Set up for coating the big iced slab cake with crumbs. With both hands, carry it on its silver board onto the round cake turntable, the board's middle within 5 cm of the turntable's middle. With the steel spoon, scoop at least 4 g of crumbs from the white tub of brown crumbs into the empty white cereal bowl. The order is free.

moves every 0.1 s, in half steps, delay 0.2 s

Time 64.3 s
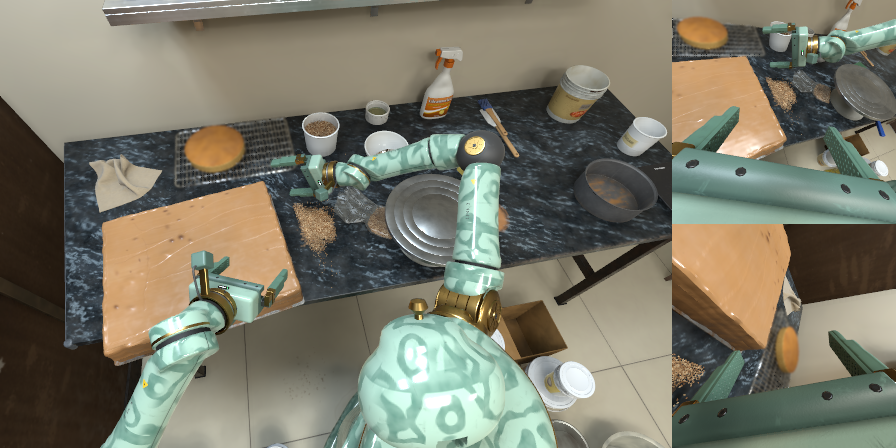C557 R465686401406531515470405506110e574629376 L461655323524558578597493476110e422665229

R507504475496496505500e499494497
R504502486
R501500494
hold
hold
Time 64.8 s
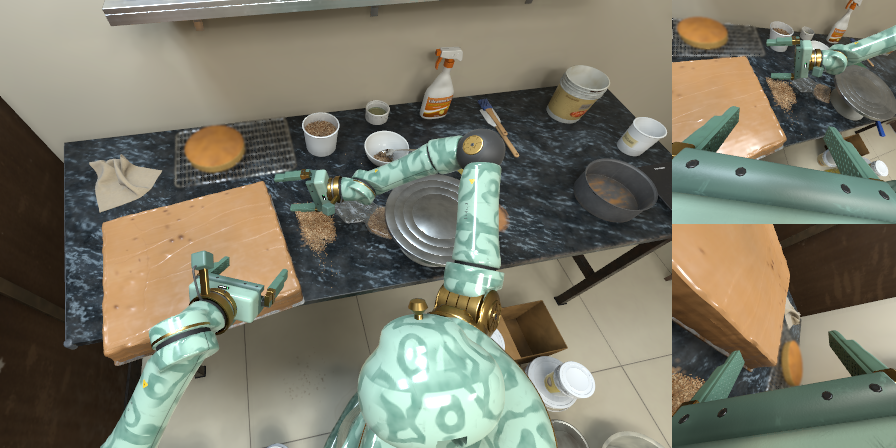C557 R466688394404527511474404509110e574628375 L461655323524558578597493476110e422665229

hold
L500498500
L493498506502494496500
L483496514503488488500e498502495
L470496522506480481500e498500490
L456494528509472476500e496502485
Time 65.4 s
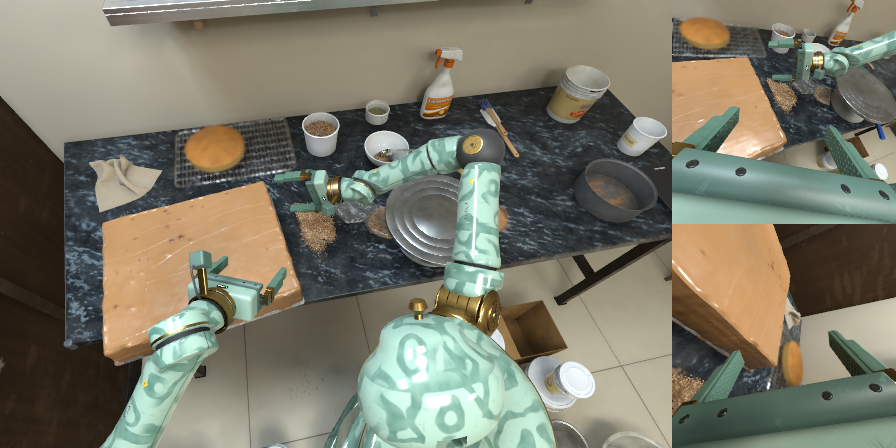C557 R466688394404527511474404509110e574628375 L460654324523557579597491478110e422665229

L440490534512468468500e496504485
L425490539517462464500e496504480
L409488540520458461500e495504478
L396486536525456459500e494506475
L381486529531456457500e494508471
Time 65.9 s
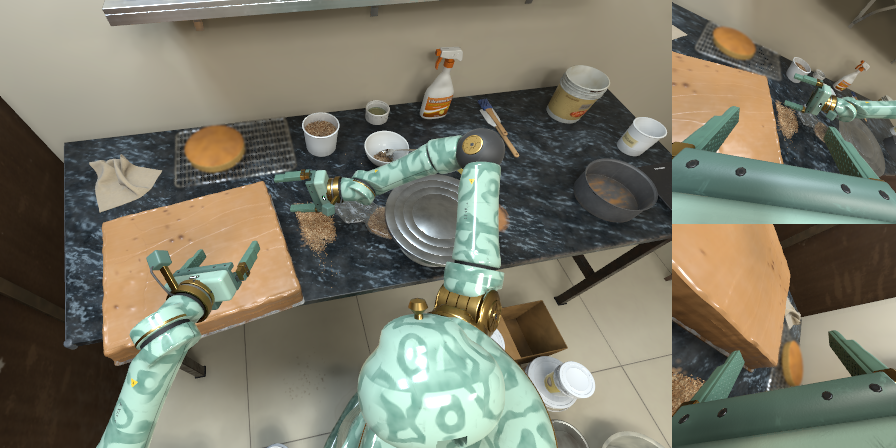C557 R466688394404527511474404509110e574628375 L445653333513543589594466503110e421666225

L370484520537458457500e494506469
L364484509540462461500e494506464
L365488493543466464500e494508464
L371492479545474470500e495510463
L383496467543484473500e498510462
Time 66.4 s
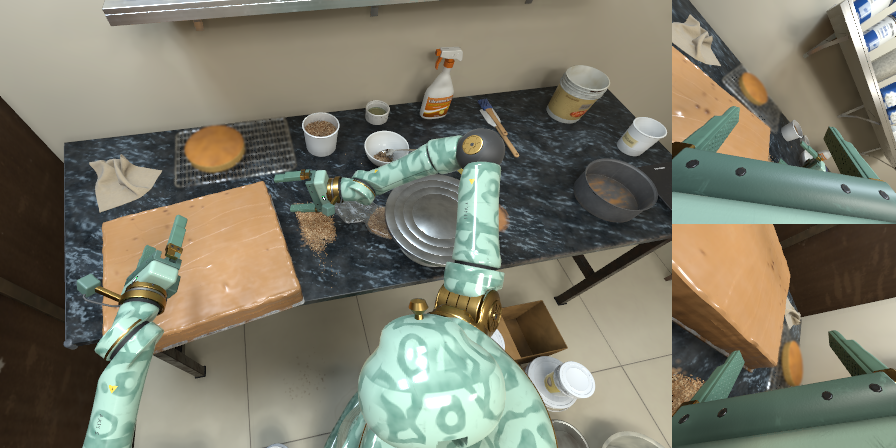C557 R466688394404527511474404509110e574628375 L412649339489514598569430518110e419667218

L395504455539494476500e498510462
L413514445535502481500e499510460
L431526440527512484500e500512462
L447536434520518485500e501510463
L465556431508528482500e501508463
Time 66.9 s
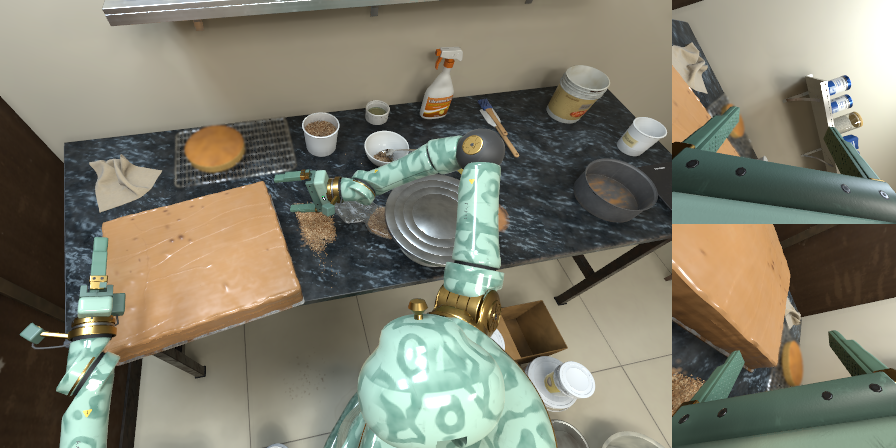C557 R466688394404527511474404509110e574628375 L384651328480483596551414495110e419669208

L476564427500530480500e503508464
L487570428494532480500e505504465
L496574426486532478500e503502469
L501576426480530476500e502502470
L504574429478526475500e503502475
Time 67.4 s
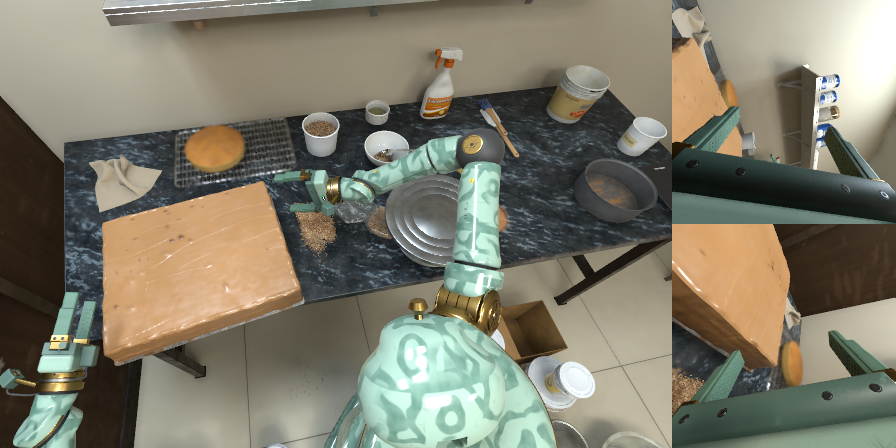C557 R466688394404527511474404509110e574628375 L376669307503483599529406483110e419671196

L506570433478524475500e503502479
L507560437478520477500e504500482
L507550446479516479500e502500486
L505538454481512483500e500500489
L506528468486510487500
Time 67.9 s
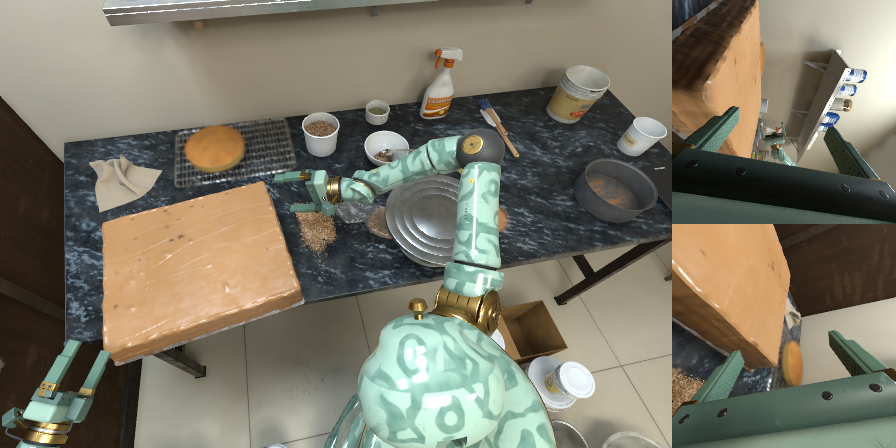C557 R466688394404527511474404509110e574628375 L377685291519498598507400497110e420672191

L505514480493506492500
L503506493
hold
L500498500500500500500
hold
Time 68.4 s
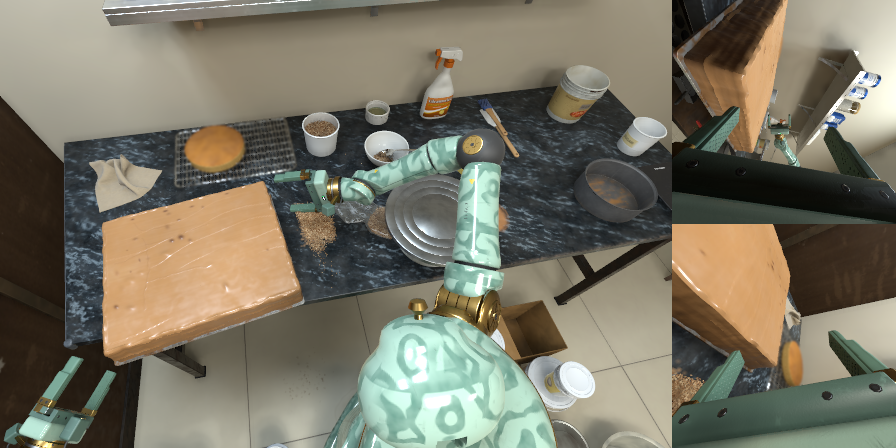C557 R466688394404527511474404509110e574628375 L378691285525504597498400505110e421672189

hold
R499508497 L503508503
R496520498 L503522508500502500500
R491536496500498500500 L506544516500504500500
R485552495499498497500 L509562524500504500500
R481564494500498496500 L509576528500506500500
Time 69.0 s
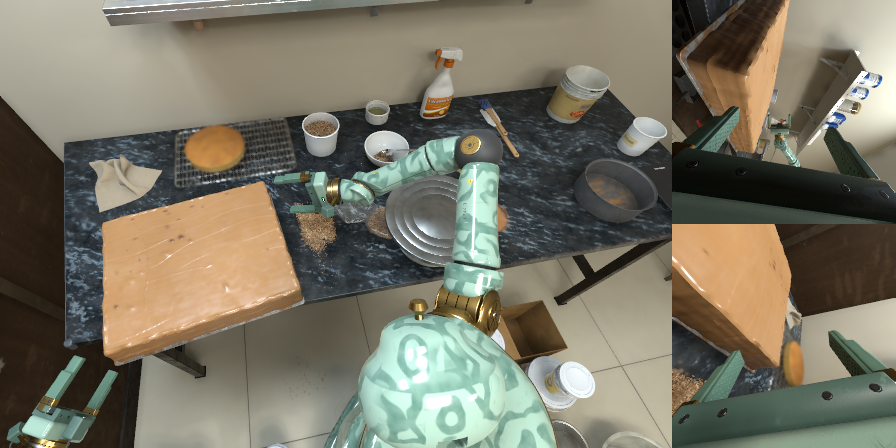C557 R466691394404527511474404508110e571630376 L378694286526504597498400505110e420674192

R480570491 L510582531500506500500
R484560493501498498500 L513570539500504500500
R489544495501498498500 L518552548500504500500
R495522496 L519530550
L525520562
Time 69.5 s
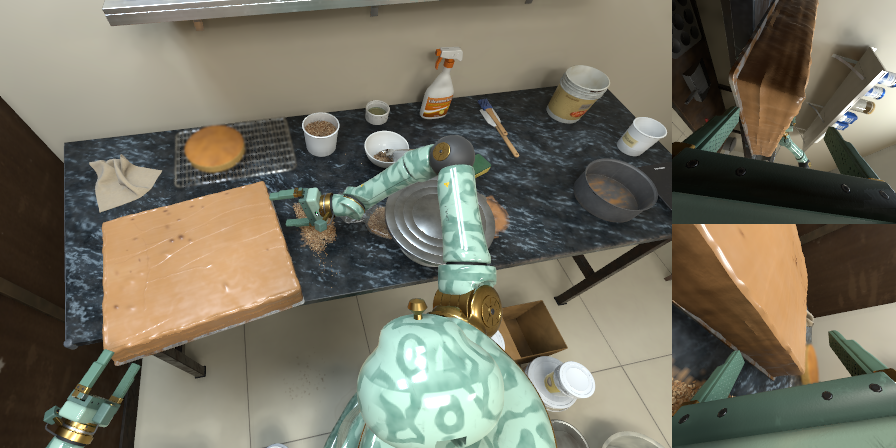C557 R461706392405529509471404508110e562637379 L381712293530504595498400505110e421684204

R501502503 L516504556
L517498545
L512490532
R501500498 L505478518
L501466507496500498500
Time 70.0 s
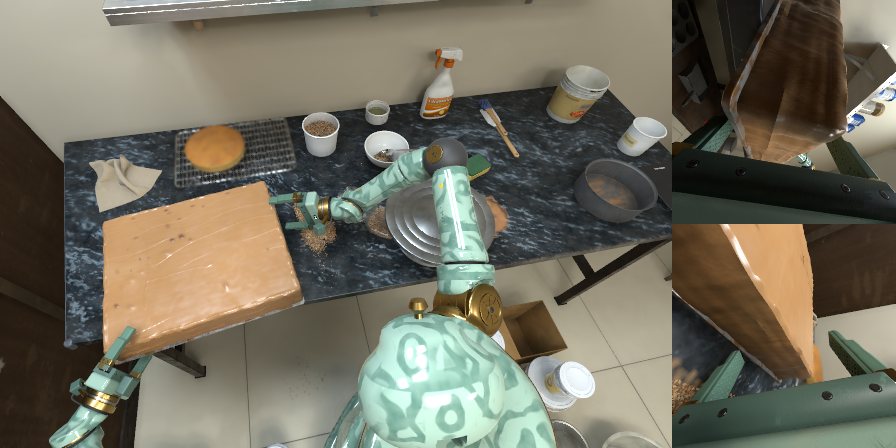C557 R460709392405530509471405508110e560639380 L385716307531504595498400505110e423687216

L501460503493500497500
L500448504491500496500
R505494498 L499430506488500497500
L499432506486500498500e488442492
L499440506485500495500e491444496
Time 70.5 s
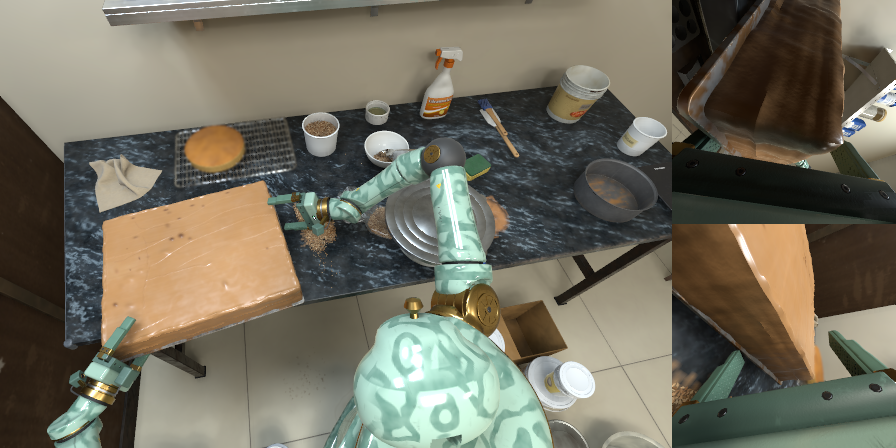C557 R459709392405530508471405508110e560639380 L385709310531508595496401510110e421681213

L500448504486500496500
L501454503488500497500
L503468499490500498500
hold
hold
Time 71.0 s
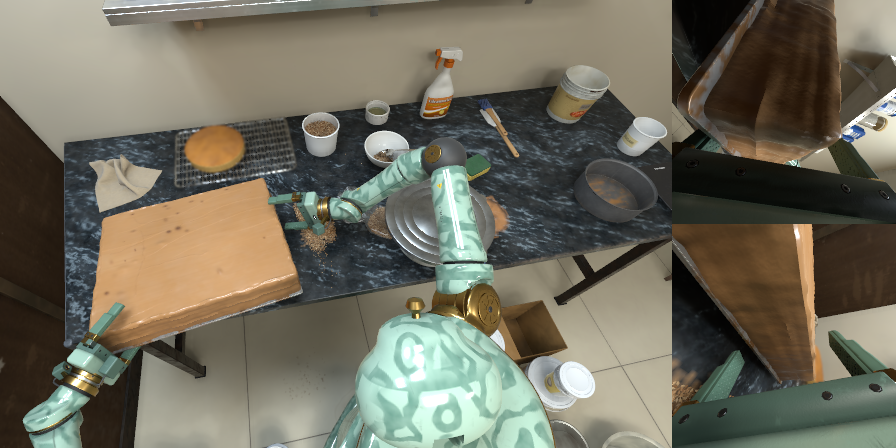C557 R460709392405530508471405508110e560639380 L385698313531516594492402519110e419672213

hold
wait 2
R506496496
R508494497
R508494497
hold
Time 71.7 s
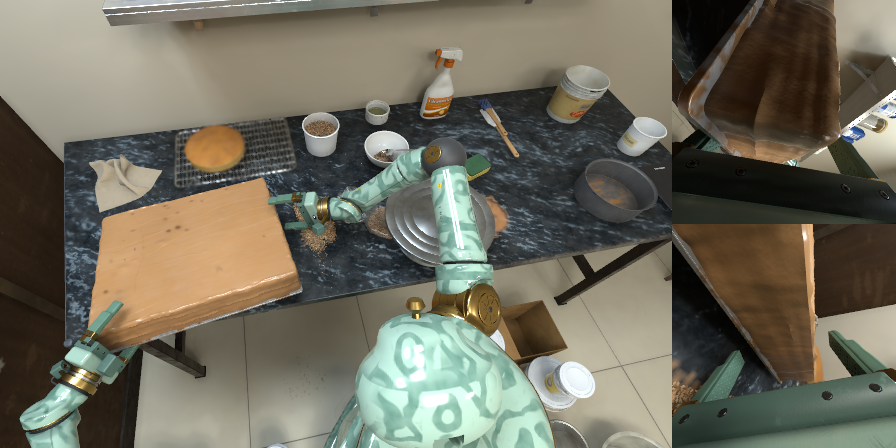C557 R460709392405530508471405508110e560639380 L385698313531516594492402519110e419672213

hold
R491498491498500504500
R475498487499502508500
R462498483497502512500
R456498480496502514500
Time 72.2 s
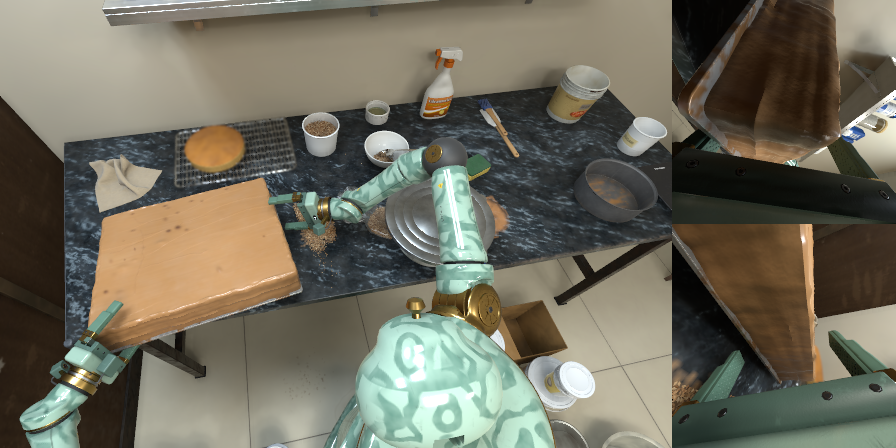C557 R458709391404528508472404509110e558640380 L385698313531516594492402519110e419672213

R464494482500502511500 L503496493497500501500
R476490485503502508500 L502504490502500501500
R490486489507500503500 L502516490504500500500
R499486493511500500500 L503520488504500500500
R503478493513498501500 L508524486506500501500
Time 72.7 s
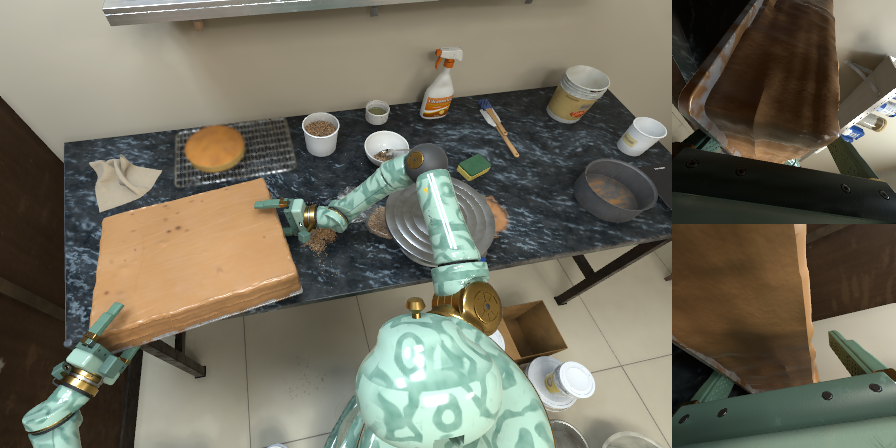C557 R449708387403520510481402510110e551643380 L385700312531514594492402517110e419674212

R504468491512496503500 L516528479508496501500
R508472486510490502500 L535522466506492501500
R515478482506486501500 L556512453503488499500
R517480481503484499500 L569502446500484500500
R517480481501482498500 L573500445498484499500
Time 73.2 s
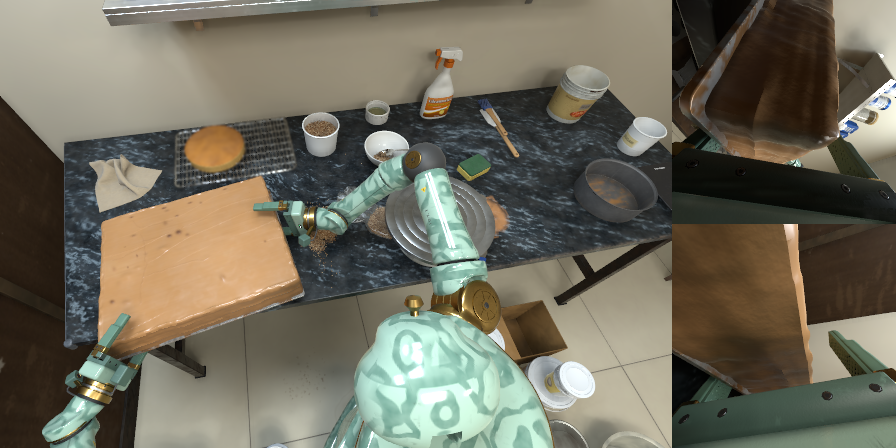C557 R449708386402518508482402500110e551643380 L387707309528506596492401508110e420681206

R515482482501482498500 L573500445496484498500e521496402
R513484482501484498500 L574498448497484497500e525496412
R514484480501484498500 L573496450497484497500
R514482480501482498500 L575496451496484498500
R514484480501482498500 L577496452496484498500
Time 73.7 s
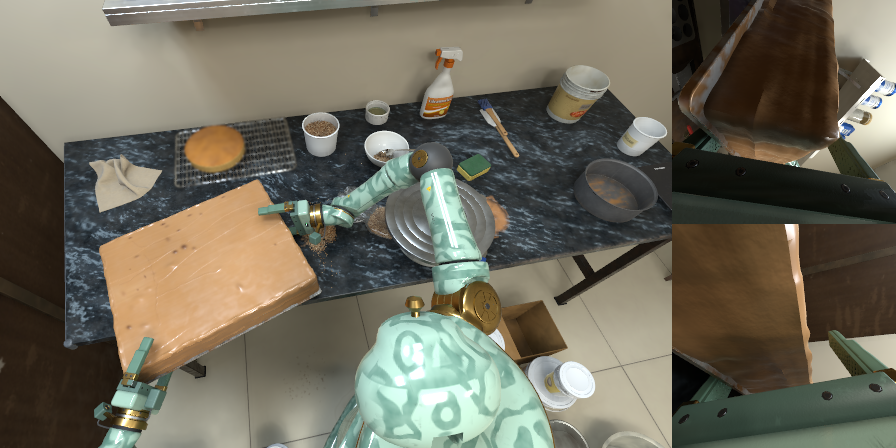C557 R453707383402517492483402495110e555643381 L404708296511504599492400505110e427683176

R512486479501484498500 L576496453499484497500
R512484479501484498500 L572496458499486497500
R509484480501484498500 L571496460497488497500
R509484480501486498500 L570494462499486497500
R509484480501486498500 L570496462499486497500
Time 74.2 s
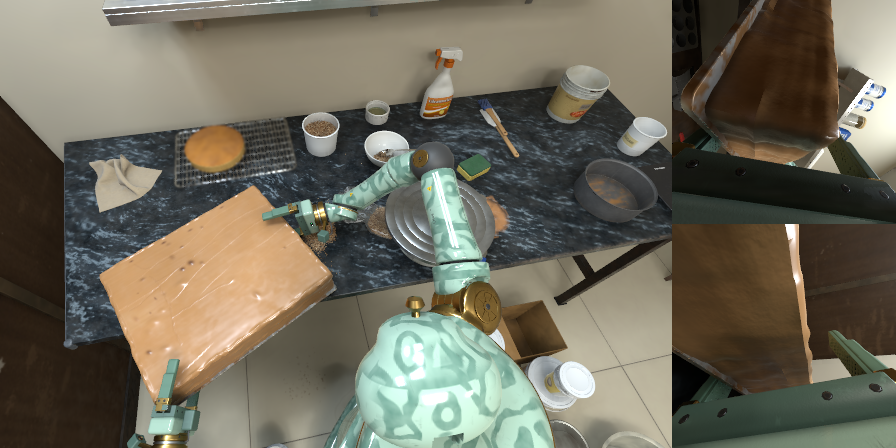C557 R456707379404517477484402492110e555642381 L421708286496504600491400504110e440692160

R507484479503486499500 L562500465500488500500
R506488483506490501500 L546514472504490502500
R506492487509496504500 L528526482505494502500
R506492492509498504500 L518530489507498503500
R506490492509500504500 L513528491507500503500
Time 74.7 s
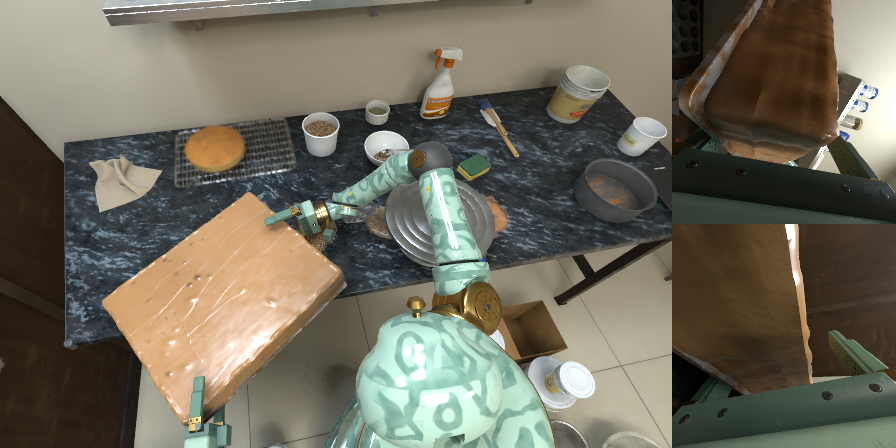C557 R457707375407517467487402488110e554643381 L433711279485502599493400501110e458707154

R507490490510500502500 L513532491507500503500
R505492489510500502500 L512532492507502503500
R504494491510500502500 L512530492505502502500
R503492493508500501500 L512522492504500502500
L510518493
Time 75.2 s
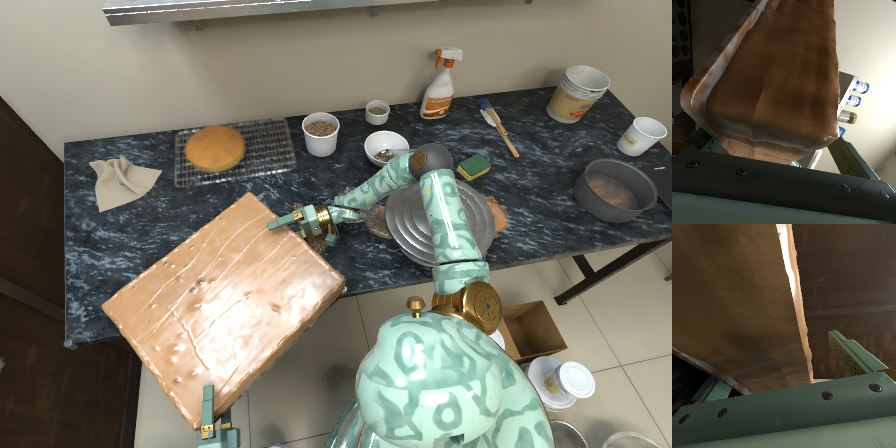C557 R458708374406513468493402481110e555644381 L435720278485493599498400492110e463712155

hold
R503502497499500497500
hold
hold
hold
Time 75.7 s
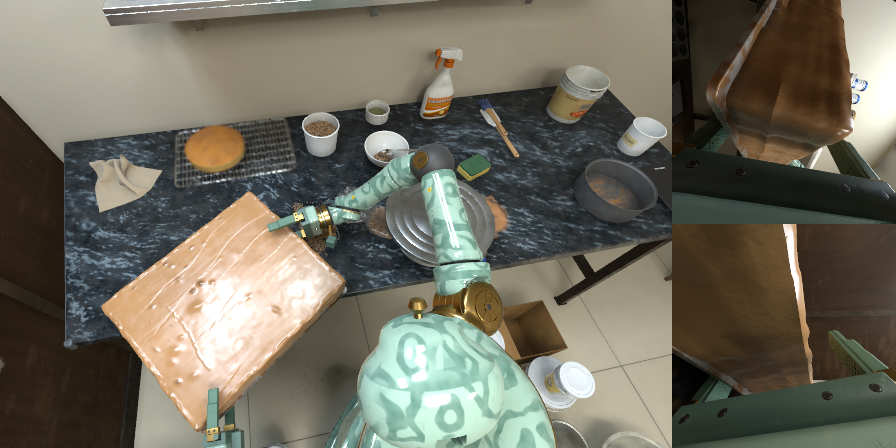C557 R458708373406513468494403478110e555644381 L436722277485492598498400492110e465713155

hold
L502496496
hold
L502498496
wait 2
L505498480
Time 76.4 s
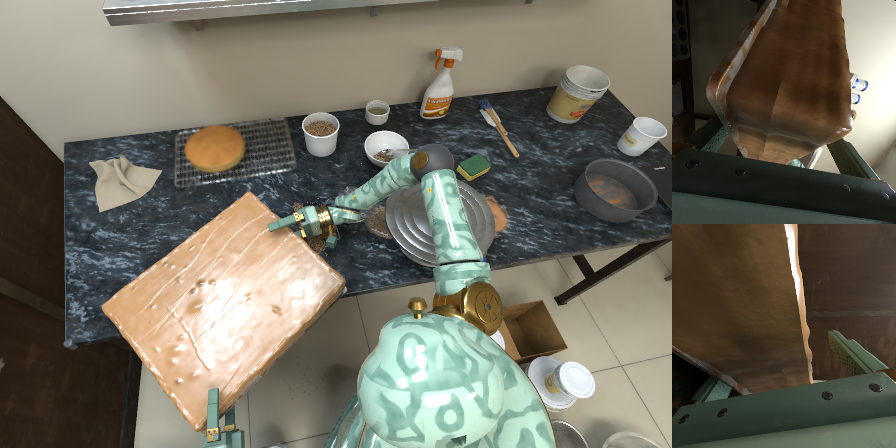C557 R459707373406513468494403478110e555644381 L436722277485492599498400492110e465713155

L506500457e506468468
L507504431502502505500
L501506417503504512500
R502500496 L479510420506508536500
L454512431508512559500
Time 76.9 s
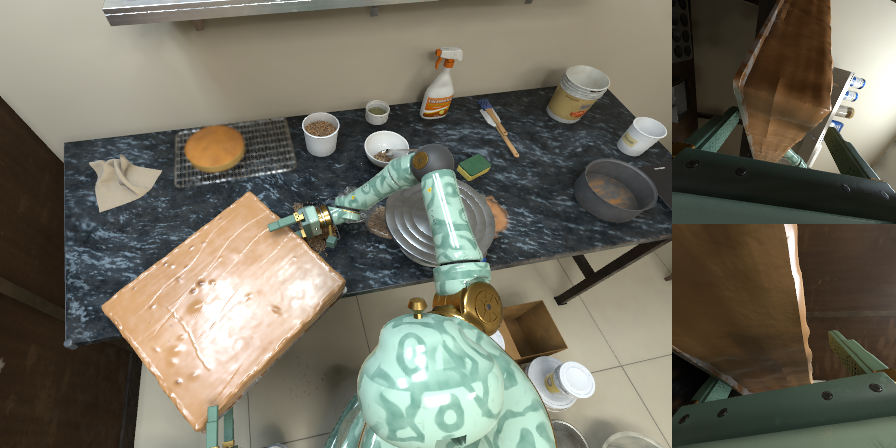C557 R459707373406513468494403478110e555644381 L437723264486491599502400491110e466703146

L441516440510514570500
L438516448511516573500
R503498497 L439516466510516575500
L438518487510516575500
L437520518509516572500
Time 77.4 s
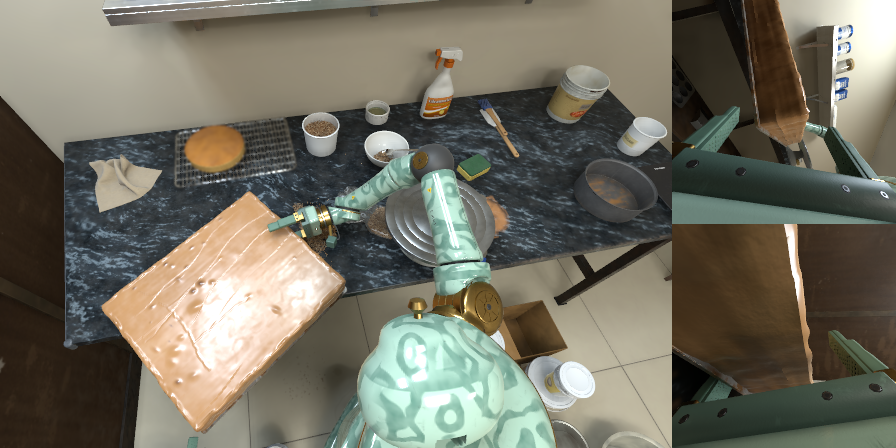C557 R459707373406513468494403478110e555644381 L422727250508482598557420480110e460702149

L436520544509516572500
L435518570509514572500
L434520587509514572500
L435520594508514570500
L442518590506512564500
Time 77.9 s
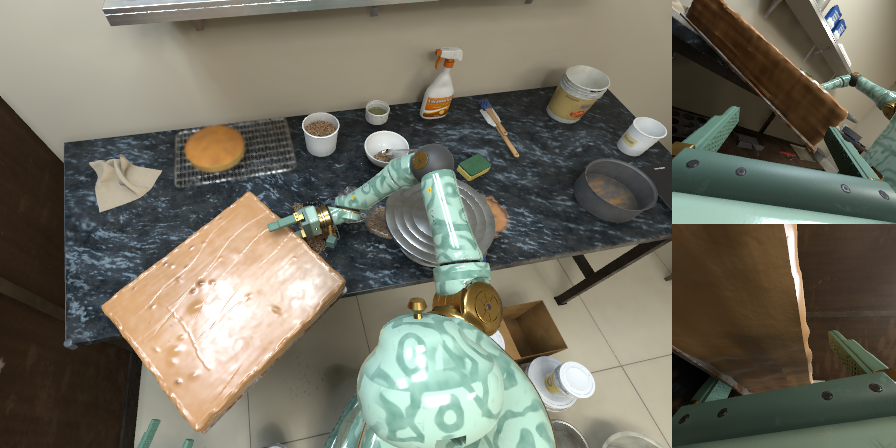C557 R459707373406513468494403478110e555644381 L407732260531486594588467466110e448712169

L455512570504508548500
L469508545503506532500
L485504519501502518500
L494500504
hold
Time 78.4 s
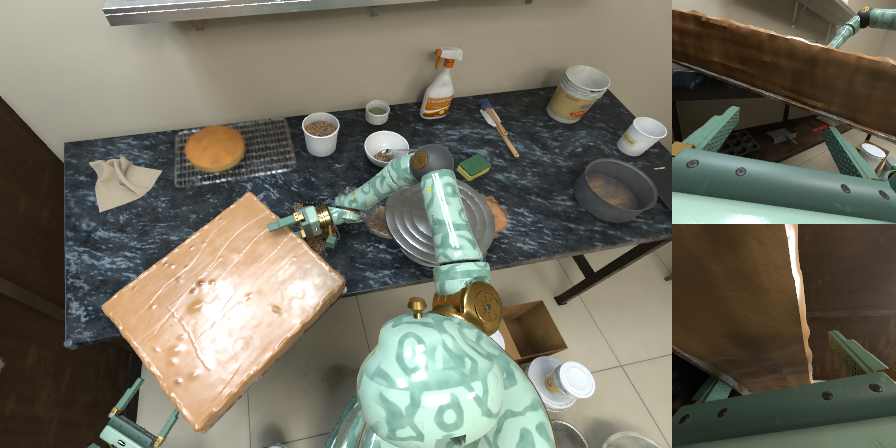C557 R458708373406513468494403478110e555644381 L395736279544498590589509456110e432707206

L499498497
R502498496
hold
L503498499
L507498510
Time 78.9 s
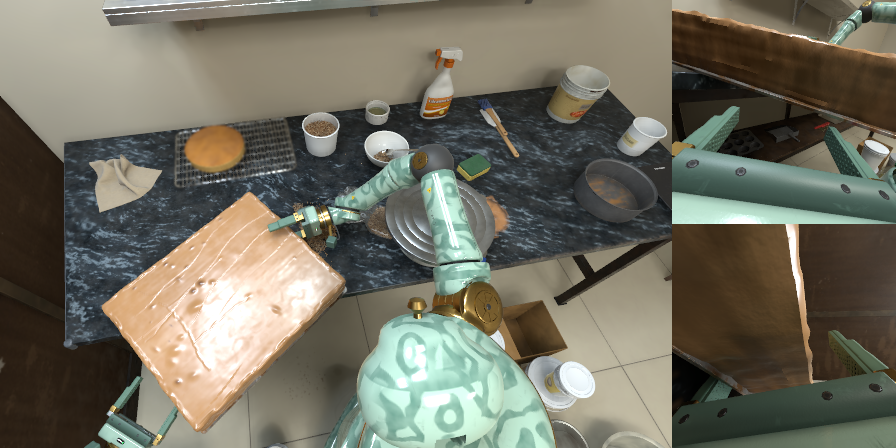C557 R458708373406513468494403478110e555644381 L394736279544499590590510456110e432707206

R503496497 L512498523502500501500
L518498537
L524498548504500502500
L527496556
L525498555503502499500
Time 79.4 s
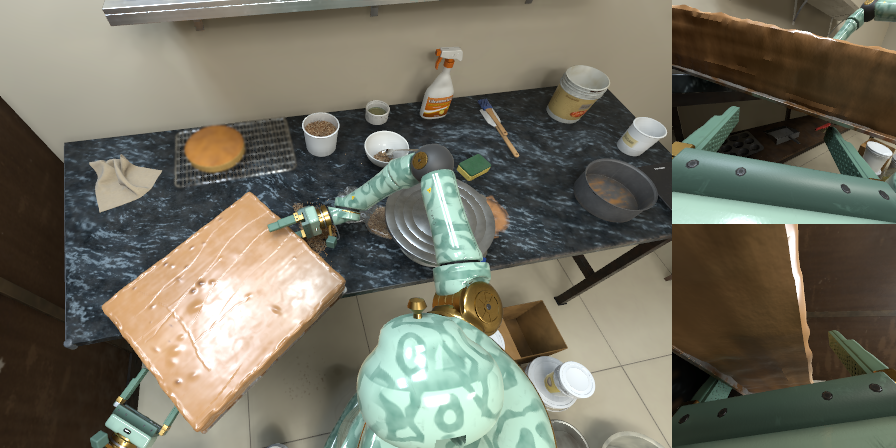C557 R458708373406513468494403478110e555644381 L397736285544498590589510456110e433708207

L523494550503502499500
L520490542502500501500
R503496499499500497500 L512478523
R503492499496500498500 L505468504497500501500
R503486503491500496500 L502460496492500499500
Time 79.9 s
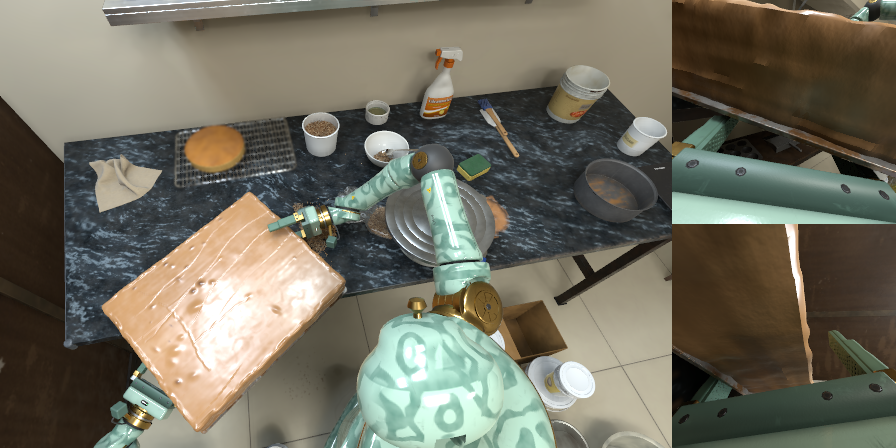C557 R458708373406513468494403478110e555644381 L403735299545496589589511456110e435710213

R502482505486500496500 L502450495487500499500
R505468504487500499500 L502434495487500499500
R510462502488500497500 L506426492487500500500
R514452504491502496500 L509424495490502502500
R515442505493502497500 L512422497492502503500
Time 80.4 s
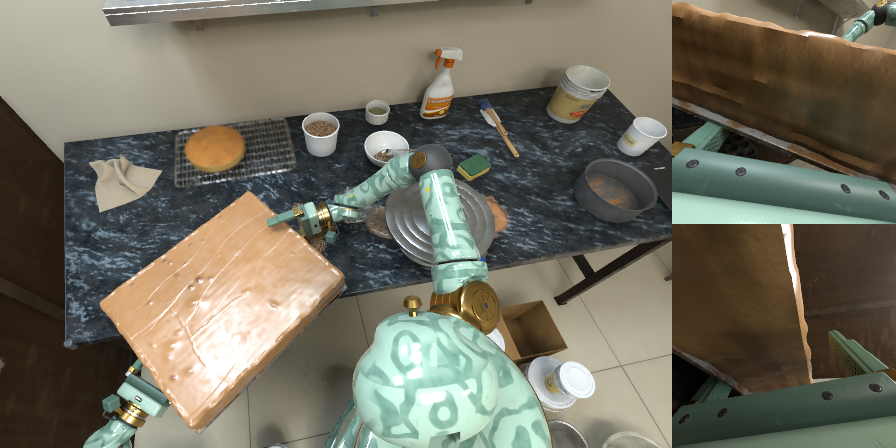C557 R458706375407510466493401489110e555645381 L403727299544504590589504455110e434710205

R522428505 L518414499
R528418502 L522408499
R530410502 L524404500
R528412502 L523404502499504506500
R529412504 L525408503
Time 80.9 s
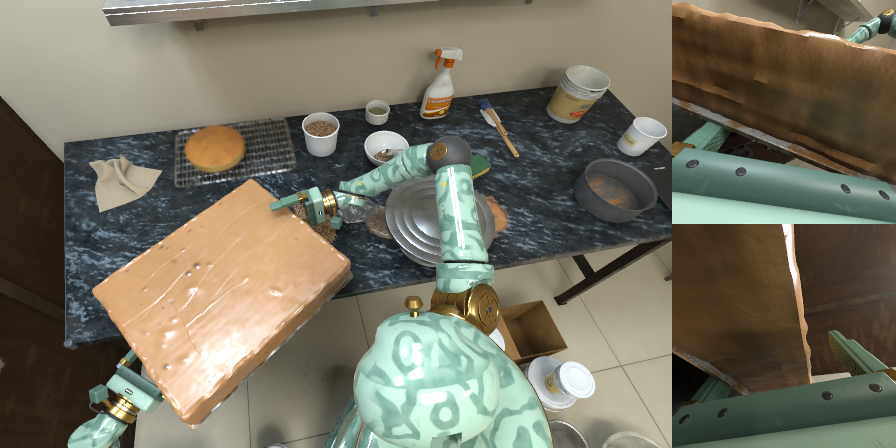C557 R463689377406509466492400495110e565635379 L407707300545507589589500455110e431705197

R533414510 L532410506
R544426524503498497500e530452472 L551422514499500506500
R553442542503494497500 L570436525499496506500
R562464557503492497500 L587460535499494506500
R569480566503490497500 L595476541500494504500e501502503
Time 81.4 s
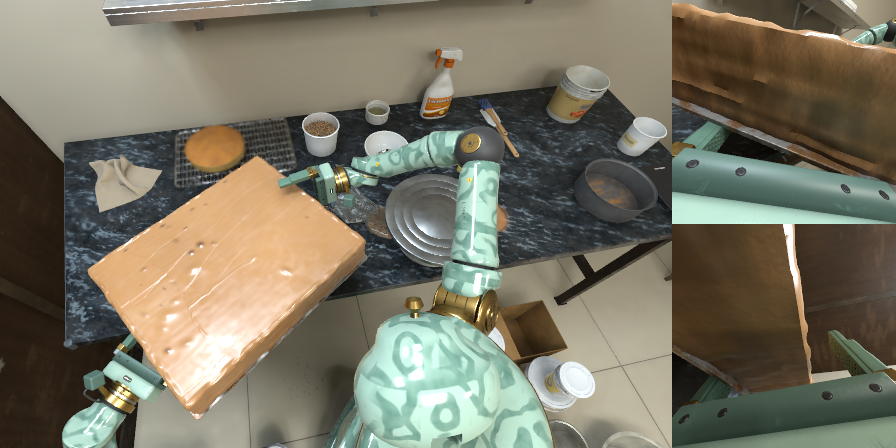C557 R470673381407509465492400494110e574626374 L415691304543508590590500457110e430702195

R574488564503492497500 L599484543500496504500
R577488562503494499500 L600486541500498504500
R583486555503494499500 L601486539499498506500
R588486553 L600486541
R594486549 L598484540
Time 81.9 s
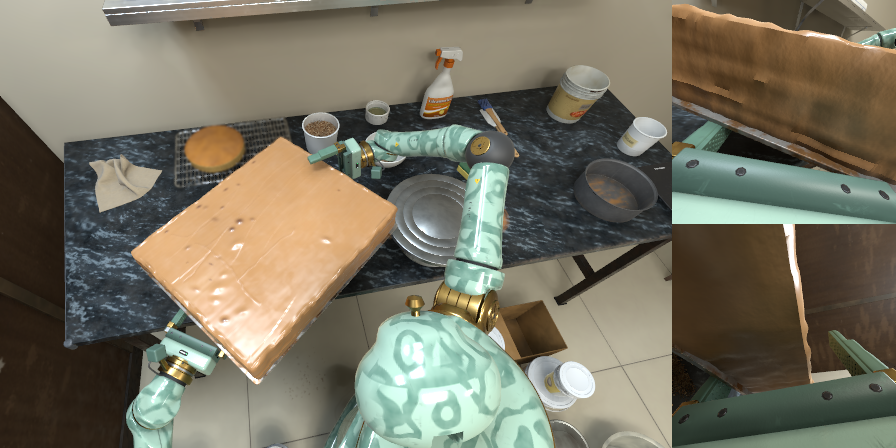C557 R490672400410509457493400494110e582631375 L441689319535507593594500465110e431704198

R597486547 L598486540
R600486541503504497500 L595486539
R602484536 L591484537498508504500
R606484528503506497500 L590484534500512504500
R606486524503510497500 L586486533499514506500
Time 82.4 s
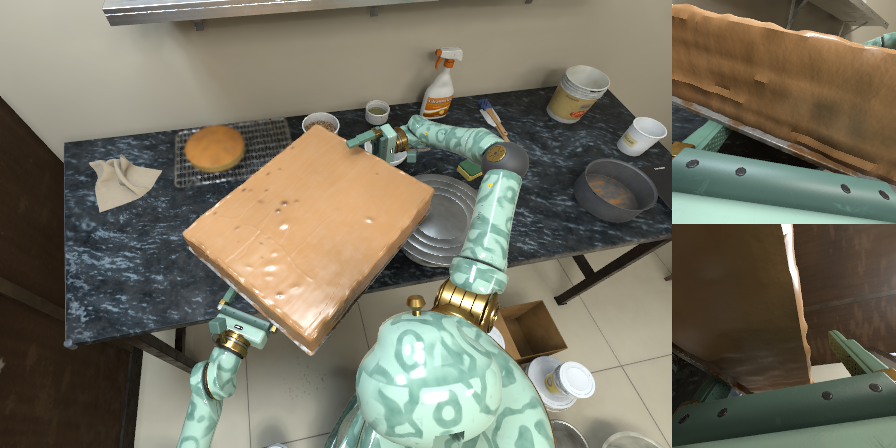C557 R512672411410509458493400494110e591637375 L463689330535507593594501465110e431705208

R606484518503512497500 L583484531499514506500
R608484514503512497500 L582484528498516504500
R609484508504512495500 L580488527498518504500
R608484505503514497500 L575488528500520504500
R609482501503516497500 L573488527500520504500
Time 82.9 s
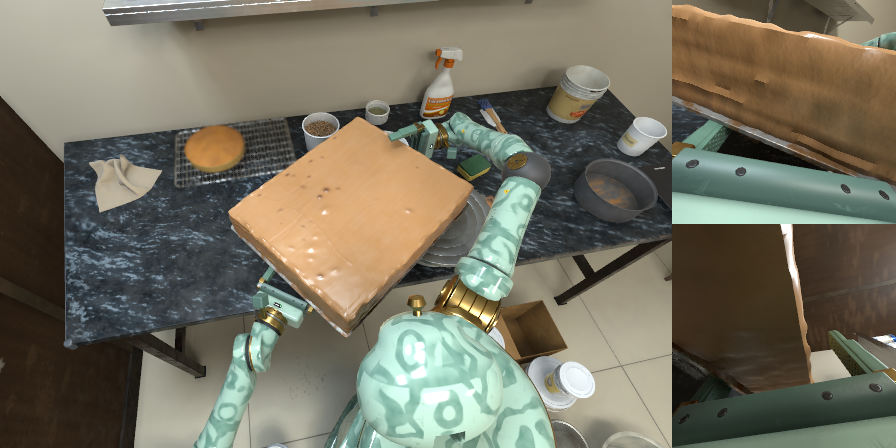C557 R540672418407509466493400495110e602639370 L484689341543507590590501457110e438710225

R610484495503518497500 L572488524499522506500
R610486491502518495500 L571490523498522505500
R607486487502518495500 L569490523498524504500
R609486483502520496500 L569490523498524504500
R608488479503522497500 L567490522500524504500
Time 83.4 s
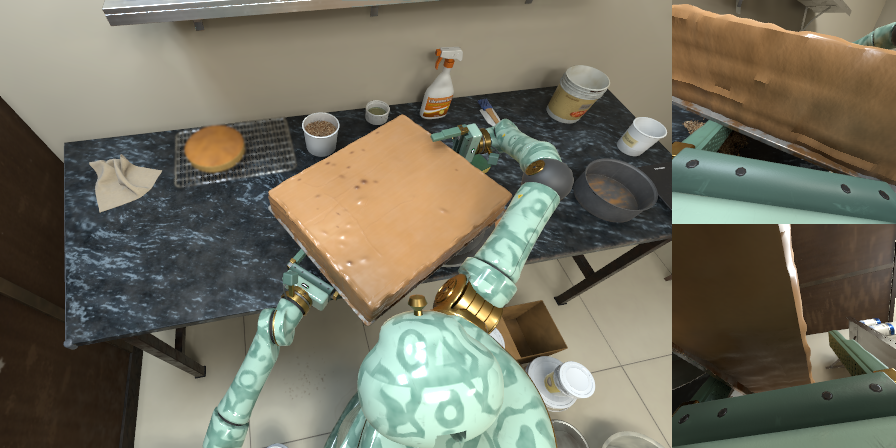C557 R570673418402509481491400496110e612638363 L503690351557507582582501442110e444707242

R608490475503522497500 L567492522500524504500
R605490471502522496500 L564496523500526504500
R602490469500524496500 L560498523498524504500
R594492468500522496500 L556498521498522504500
R576496473502518495500 L544502515498518505500
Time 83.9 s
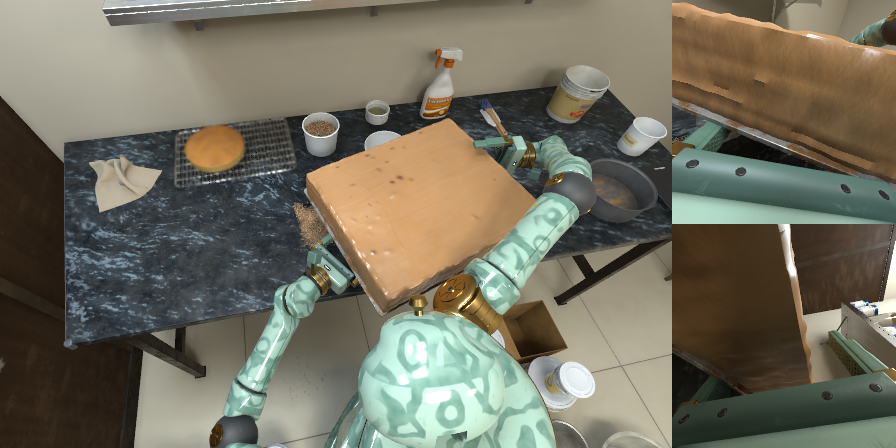C557 R598675413400509499491400497110e621639354 L519692360573506569569502427110e454705255

R556502479500514496500 L531506510498512505500
R530506487 L514512502
R510506492500504496500 L503512497498502504500
R503498493 L498506495
hold
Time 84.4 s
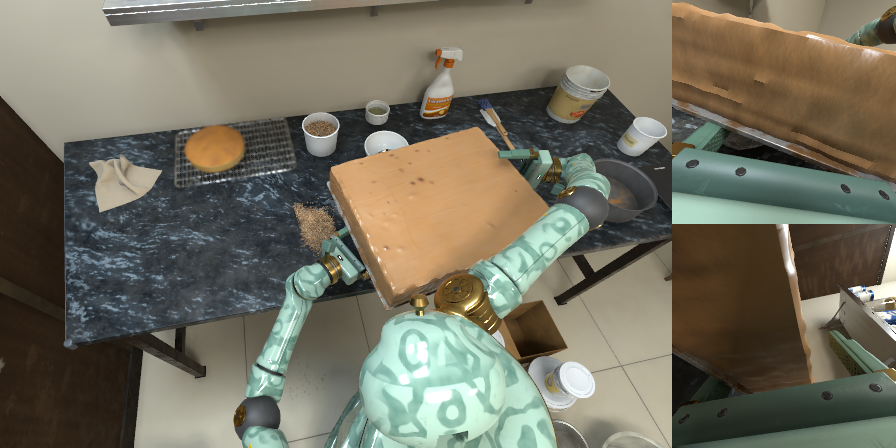C557 R609680410401509508491400498110e626644351 L526697363579507561561502421110e462706261

hold
hold
hold
hold
hold
hold
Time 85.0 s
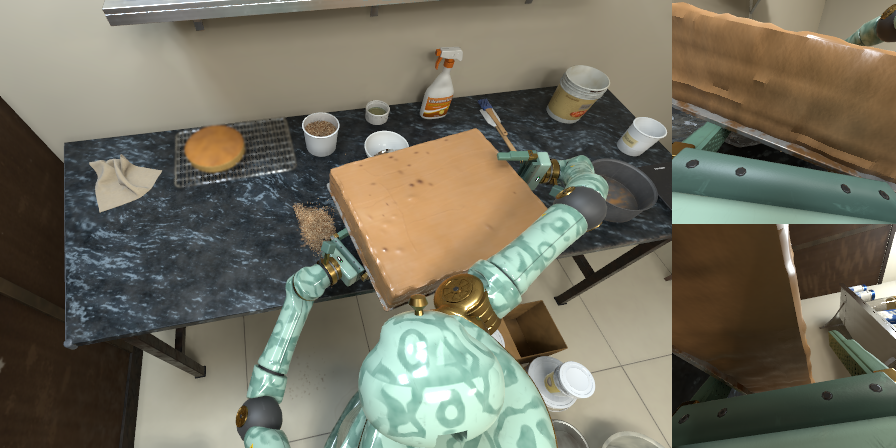C557 R609681410401509509491400498110e626644351 L526698363579506561561502421110e462706261

hold
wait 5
R503490493 L497492492
R503494493 L497496492
R503496493 L497498492
R501494492 L497496492
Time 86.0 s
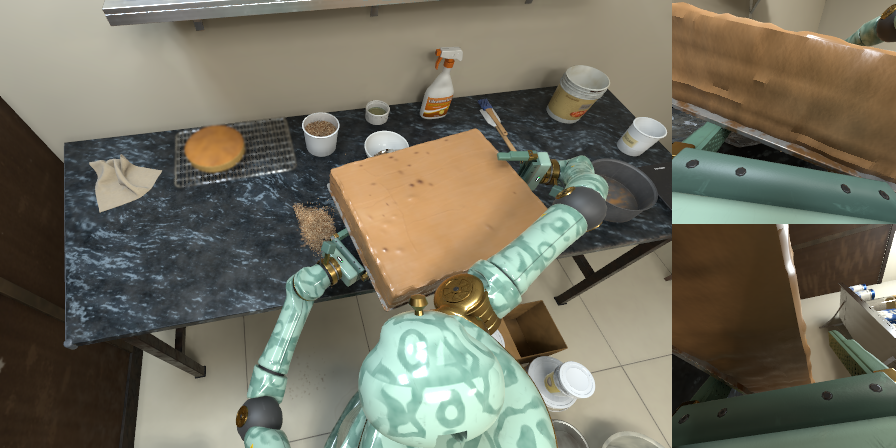C557 R609681410401508509491400498110e626644351 L526698363579506561561502421110e462707261

R502492490 L497494492
R502492490 L497494492
R503492493 L499494493
R503492493 L499494493
R503492493 L497494492
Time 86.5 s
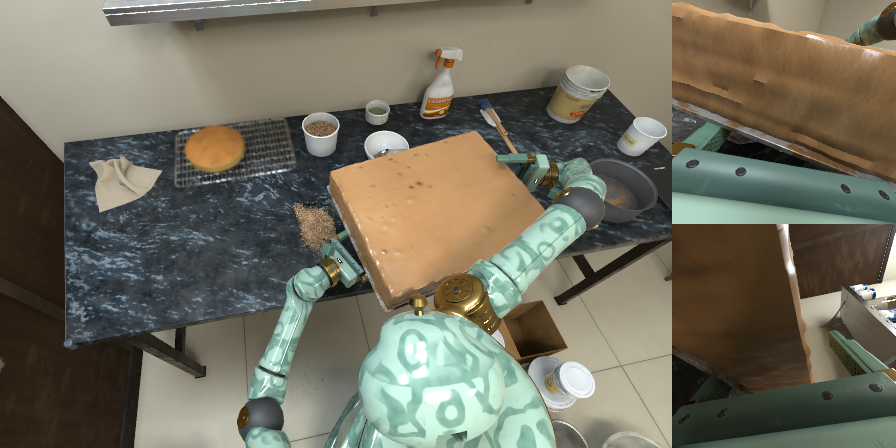C557 R609683410401508509491400498110e626645351 L526700363579506561561502421110e463707260

R501492492 L497494492
R501494492 L496496494
R501496492 L496498494
R501498492500500496500 L497500492
R501500492 L497502492
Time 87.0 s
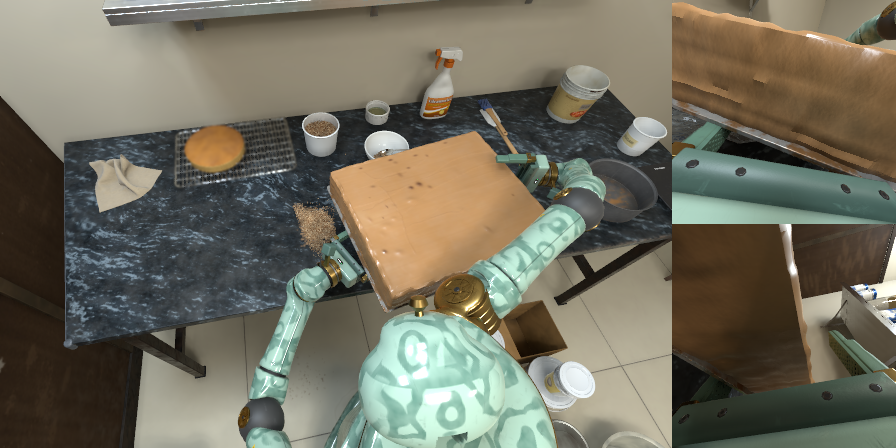C557 R609683410401509509491400498110e626645352 L527700363579507561561502421110e463707260

R503502493 L496504494
R503504493 L496506494
R500506496
R499506497 L496508498
R499506497 L498510499
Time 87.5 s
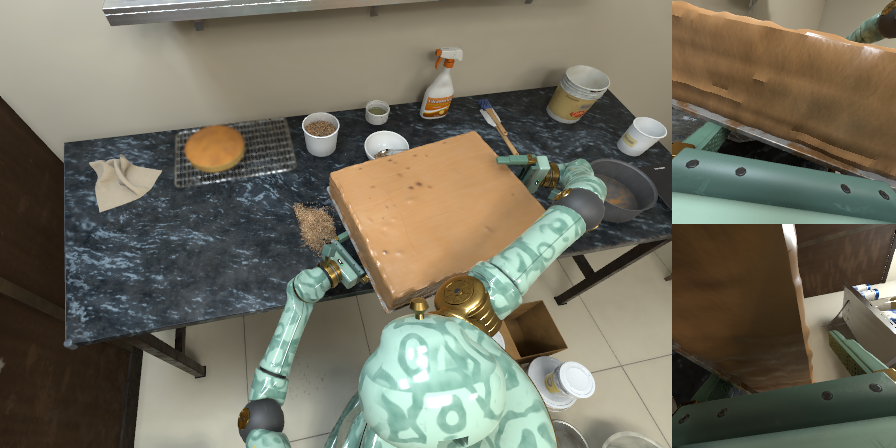C557 R610684409401510510489401497110e626646352 L527701363579507561561502421110e463707260

R499504497 L499510497
R501504498 L499508497
R501506498 L500508500
R500506500 L500508500
R500506500 L500506500
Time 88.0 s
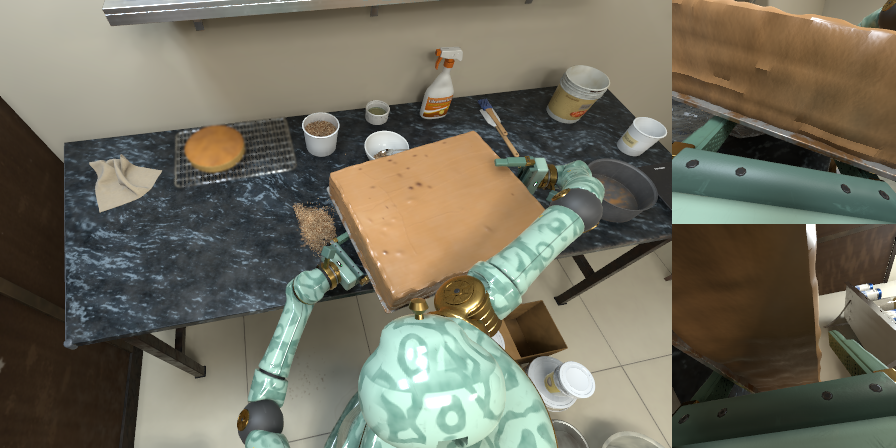C557 R610686409401511509489401498110e625646352 L526703362579508561561503421110e463708260

L500504500
hold
hold
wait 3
R496500498 L498498499
hold
